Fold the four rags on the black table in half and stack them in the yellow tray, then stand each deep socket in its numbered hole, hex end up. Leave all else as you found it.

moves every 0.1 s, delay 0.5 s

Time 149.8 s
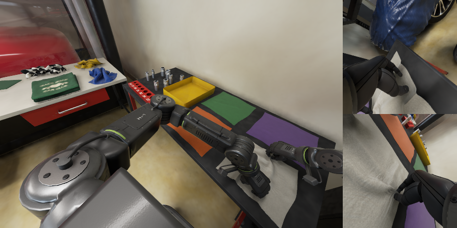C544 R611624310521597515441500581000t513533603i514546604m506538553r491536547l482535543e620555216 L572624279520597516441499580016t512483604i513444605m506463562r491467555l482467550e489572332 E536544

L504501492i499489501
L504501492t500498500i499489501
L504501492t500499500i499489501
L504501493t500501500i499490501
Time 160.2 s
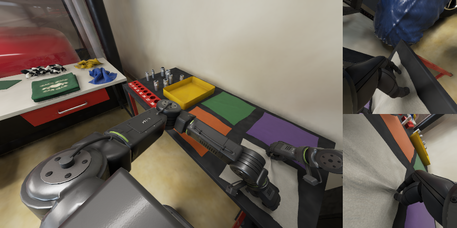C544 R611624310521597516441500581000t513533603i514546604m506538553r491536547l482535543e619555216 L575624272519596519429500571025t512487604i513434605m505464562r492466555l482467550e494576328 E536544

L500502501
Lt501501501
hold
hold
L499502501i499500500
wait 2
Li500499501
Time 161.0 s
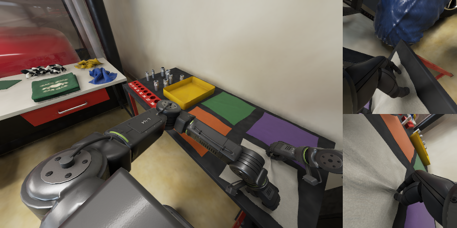C544 R612624310521597516441500581000t513533603i514546604m506538553r491536547l482535543e620555217 L575624272519596519429500571025t513487605i513435605m505464562r492466555l482467550e494576328 E536544

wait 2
L500502500500500501500t500502500i500499500
Lt501500500i500501500
Li500502500
L499502501t500497500i500503500
Lt500494499i501507499
Lt501486497i502515497m500500498r500500498l500500498
Lt502479495i503522494m500500497l501500498
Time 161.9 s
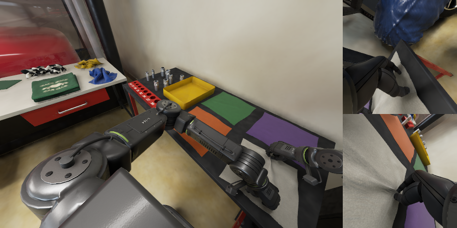C544 R611624310521597516441500581000t513533603i514546604m506538553r491536547l482535543e620555217 L575624272519596519429500571025t512486605i512435606m505464562r492466555l482467550e494576328 E536544

Lt502481495i503522494r500500497
Lt501487496i502515495m500500497l501499498
L499501500t500497500i500502500r500500498l501500498
L500501500t499515504i498484505m500500503r500500502l500500502
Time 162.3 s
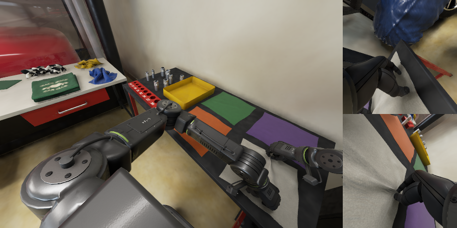C544 R611624310521597516441500581000t513533603i514546604m506538553r491536547l482535543e620555217 L575624272518597519429500571022t512484605i512436606m505464562r492466555l482467550e494576328 E536544

R499499500 L499499500t499515504r500500502l500500501
Lt498517504i498485504m500500504l500500501
Lt499514502i498487502r500500502l500500501
Lt500511502i499488502
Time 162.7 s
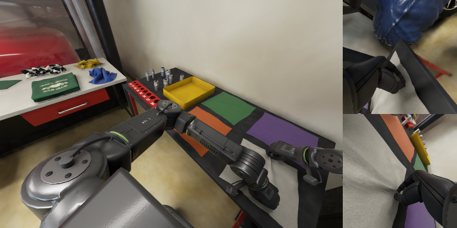C544 R611624310521597516441500581000t513533603i514546604m506538553r491536547l482535543e619555216 L575624272518597519429499571000t514466600i515457600m505464558r492466552l483467547e494576328 E536544

Lt500509501i498488502
Lt501504501l500500501
R499499500 Li499492501
R499498500 L500501500t501499500
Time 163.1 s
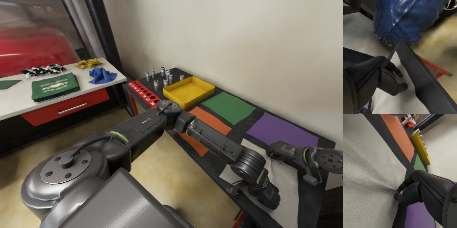C544 R611624310521597515441500581000t513533603i514546604m506538553r491536547l482535543e620555216 L575624272518597519429499571010t512478604i513447604m505464562r492466554l482467548e494576328 E536544

R499495499 L500500499t501498500
R499493499 L500498499t501497499
R499490499 L499496499t501495499i500499500
R499488500 L499494499t501488498i501511498m500500499r500500499l500500499
R499487500 L499492500t501483496i502521495m500500497r500500497l500500498
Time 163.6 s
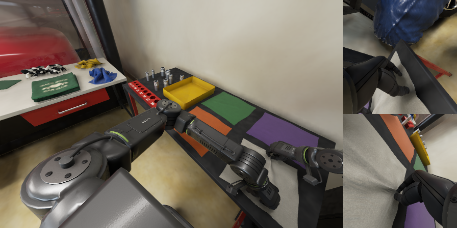C544 R611624310521597515441500581000t513533603i514546604m506538553r491536547l482535543e620555216 L575624272518597519429499571020t512485605i512441605m505464562r492466556l482467550e494576328 E536544

R498486500 L499492500t501480494i503523493l501500498
R498486499 L499492500t500505501i500494501m500500501r500500501l500500501
R498486499 L499492500t499510503i498488504r500500502
R499486499 L499492500t499514503i498485504
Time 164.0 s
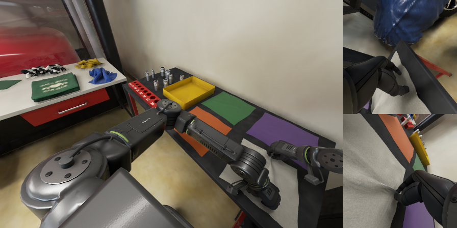C544 R611622310521597516441500581000t513533603i514546604m506538553r491536547l482535543e619555216 L574623272518597519429499571020t513483605i512437606m505464562r492466556l482467550e494575328 E536544

R499486500 L499492500t499505501i499495501
R499486500 L499492500t500506500i500494500
R498486499 L500493500t500501500i500498500
R498486499 L500493501t500504500i500496500
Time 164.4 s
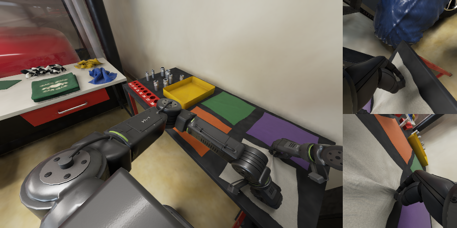C544 R611618310521597516441500581000t513533603i514546604m506538553r491536547l482535543e620553215 L575621272518597519429499571000t513467601i514456602m506464560r492466553l482467549e494574328 E536544

R498486499 L500493501t500501500i500499500
R498486499 L500493501t500506500i500495500
R498486499 L500493501t500502500i500498500
R498487499e500493500 L500493500t500505500i500495500
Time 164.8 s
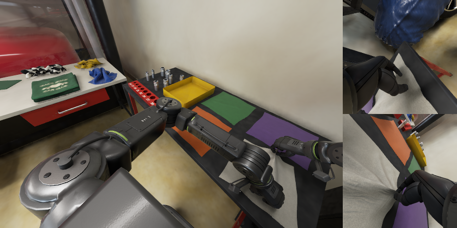C544 R611614310521597516441500581000t513533603i514546604m506538553r491536547l482535543e620551214 L575619272518597519429499571015t512480604i513442605m506464562r492466555l482467550e494573329 E536544

R498488500e499492502 L500494500t501500500i500499500
R498490500e499493502 L500495500t500504500i500496500
R498492500e499496502 L499496501
R498493500e500500500
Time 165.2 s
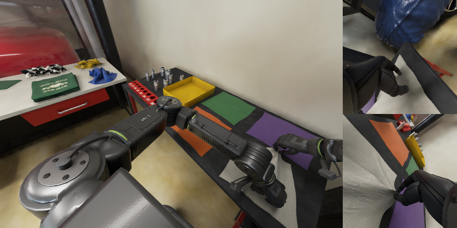C544 R611611310521597516441500581000t513533603i514546604m506538553r491536547l482535543e620550213 L575617273518597519429499571019t512482604i513439606m506464562r492466555l482467550e495572329 E536544

Re500500501 L499498500t500502500
hold
hold
hold
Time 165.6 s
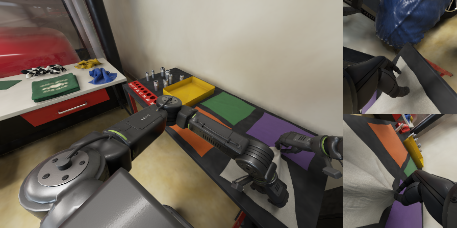C544 R611607310521597516441499581000t513533603i514546604m506538553r491536547l482535543e620548213 L575615273518597519429499571024t513486604i513435606m506464562r492466555l482467550e495571329 E536544

hold
hold
hold
hold
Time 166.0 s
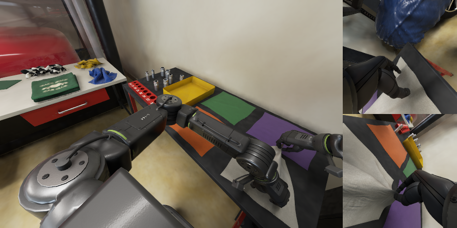C544 R611605310521597516441500581000t513533603i514546604m506538553r491536547l482535543e620547213 L575614273518597519429499571029t512489604i513432606m506464562r492466555l482467550e495570329 E536544

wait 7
L500500501t500505500i500495500
L501500503500499500500
L503502505500498499500t500505500
L504503507499497499500i500498500
L505506508499496499500
L505509508499496499500
L504512507
L503514505
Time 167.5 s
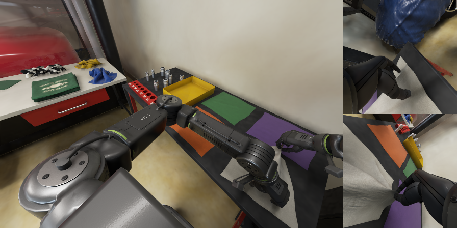C544 R611605310521597515441500581000t513533603i514546604m506538553r491536547l482535543e620547213 L576615273517597519429499570035t512493604i513428606m506464562r492466555l482467550e495570329 E536544

L501513503
L500512501
L499510500
L499508499
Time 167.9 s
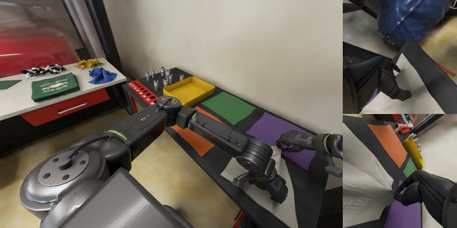C544 R611605310521597515441500581000t513533603i514546604m506538553r491536547l482535543e620547213 L578617276518597519426500568037t512495604i512427606m506464562r492466555l482467550e494572329 E536544

hold
hold
L499500500
hold
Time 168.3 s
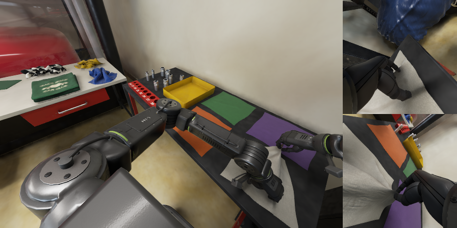C544 R611605310521597515441500581000t513533603i514546604m506538553r491536547l482535543e620547213 L578621277518597519426501567037t512495604i512427606m506464562r492466555l482467550e494574328 E536544

hold
hold
hold
hold
L499500500
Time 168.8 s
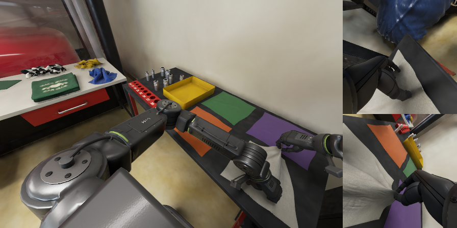C544 R611605310521597515441500581000t513533603i514546604m506538553r491536547l482535543e620547213 L578623277518597519426501567037t512495604i512427606m506464562r492466555l482467550e494575328 E536544

L499501500
L499502500
L499503500
L500503501
L500503501
hold
L499502500
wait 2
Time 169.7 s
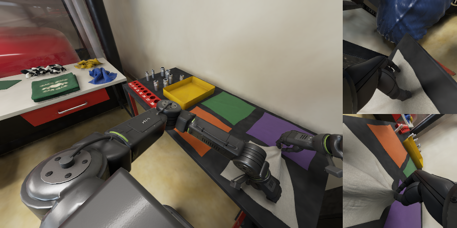C544 R611605310521597515441500581000t513533603i514546604m506538553r491536547l482535543e620547213 L579623277518597519426501567037t512495604i512427606m506464562r492466555l482467550e494576328 E536544

hold
Lt501499500
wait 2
Lt501496501i501502500
Lt501487500i501511500m500500499r500500499l500500498
Lt501479498i501519498m500500497r500500497l501500498
Lt502476497i502521497
Lt502477496i502521496m500500497l501499498
Lt502486498i501511498m500500497r500500498
Lt501493499i500503500m500500498l500500499
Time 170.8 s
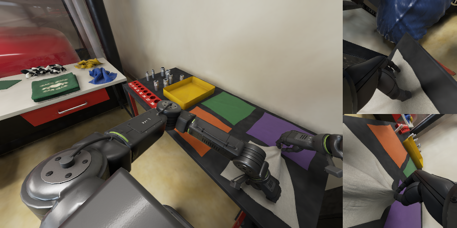C544 R611605310521597515441500581000t513533603i514546604m506538553r491536547l482535543e620547213 L579624277518597519426501567038t512495604i512427606m506464562r492466555l482467550e494576328 E536544

Lt501505501i499493502m500500501r500500501l500500501
Lt501514502i499485503m500500504r500500503l500501502
Lt500517502i498482502
Lt500518502i498482502m500500504
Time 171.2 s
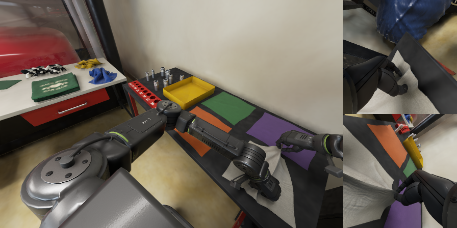C544 R611605310521597515441500581000t513533603i514546604m506538553r491536547l482535543e620547213 L579624277518597519426500567009t512477603i514447603m506464559r492466553l483467548e494576328 E536544

L499502500t501515501i499483501r500500501l500500501
Lt501512500i500487500l500500501
Lt501511500
Lt502510500
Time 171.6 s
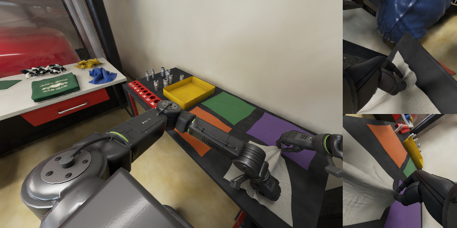C544 R611605310521597515441500581000t513533603i514546604m506538553r491536547l482535543e620547213 L579624277518597519426501567006t512474603i514448603m506464559r492466553l482467548e494576328 E536544

Lt502503501i501499500
Lt502491500i501510500m500500498l500500499
Lt502483498i501519499m500500497r500500498l500500498
Lt503477495i502524497l501500498
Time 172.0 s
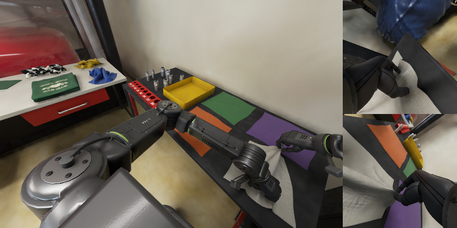C544 R611605310521597516441500581000t513533603i514546604m506538553r491536547l482535543e620547213 L579624277518597519426501567026t512486604i512432605m506464563r492466555l482467549e494576328 E536544

L499503500t502480496i501517498m500500497r500500497l501500498
Lt501491498i501510498m500500497l501499498
Lt499500502i500503500r500500498
Lt499504502i500502500l500500499
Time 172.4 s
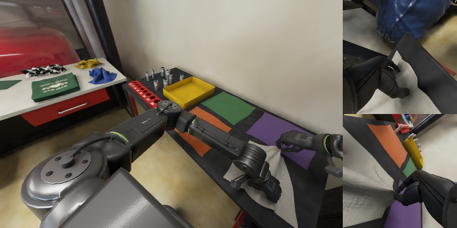C544 R611605310521597516441500581000t513533603i514546604m506538553r491536547l482535543e620547213 L579624277518597519426500567029t512488604i513427605m506464562r492466555l482467550e494576328 E536544

Lt499509503i500498501m500500502r500500501l500500501
Lt500514502i500495501m500500504r499499503l500500502
Lt500515502i500493501m500500502r499500503l500500503
Lt500516501i500492501m500500502r500500503
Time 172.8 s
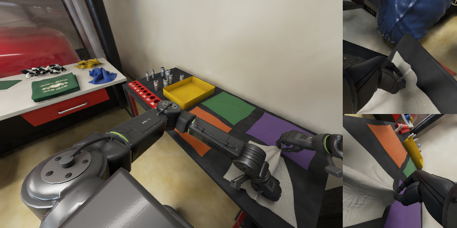C544 R611605310521597516441500581000t513533603i514546604m506538553r491536547l482535543e620547213 L579624277518597519426501567001t514467601i513444604m506464558r492466552l483467547e494576328 E536544

Lt500515501i499492501m500500502
Lt501514501i499491501r500500501l500500501
Lt501511501i499491501
Lt502509501i500491501
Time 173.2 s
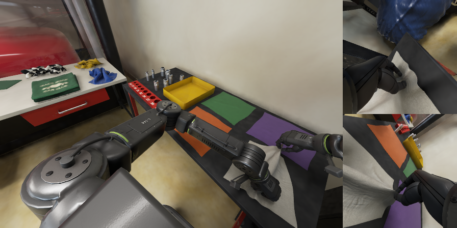C544 R611605310521597516441500581000t513533603i514546604m506538553r491536547l482535543e620547213 L579624277518597518426501567006t513472603i513443604m506464559r492466553l483467547e494576328 E536544

Lt502508501i500492501
Lt501497500i500502500
Lt502487498i501511498m500500498r500500498l500500499
L499502500t502479495i502519495m500500497l500500498
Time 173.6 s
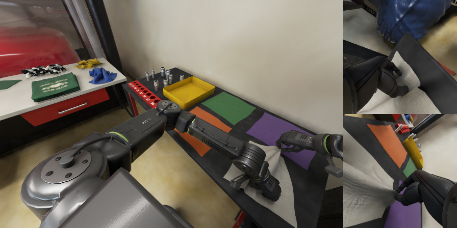C544 R611605310521597515441500581000t513533603i514546604m506538553r491536547l482535543e620547213 L579624277518597519426501567019t512484604i513440605m506464562r492466555l482467549e494576328 E536544

Lt503477495i503521495r500500497l501500498
Lt503479495i502514496m500500497l501500498
R499499499 L499501499t502492498i501505499m500500497r500500498l501500498
Lt501498500i500500501r500500498
L499502500t500501501i499498502m500500497r500500498l500500498
